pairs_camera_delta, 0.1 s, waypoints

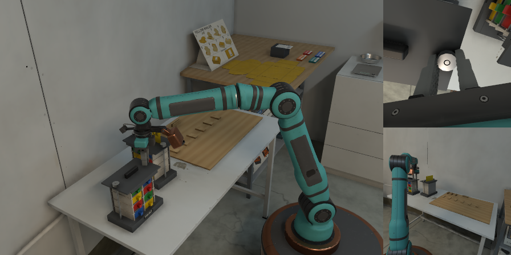R -189 134 1495, 2 88 48, 11 -48 87, 24. Base. Camera 1045, -2 -88 -48

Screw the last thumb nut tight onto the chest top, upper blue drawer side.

position x=+0 y=+0 z=+0 rotation rx=+0.3 ry=+10.5 rz=+5.7 grip=-8 | base forward=-1 left=+1 turn_left=+0.0
